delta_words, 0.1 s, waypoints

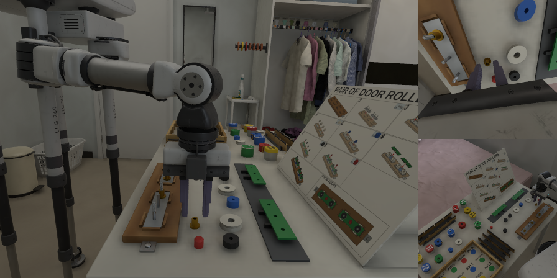R -15 237 403, 0 100 1, 100 0 3, 26. Base. Camera 274, 1 25 97, 100 -4 0

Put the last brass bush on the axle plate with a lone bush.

R down 20 tipaway 0 close 26 B501500500
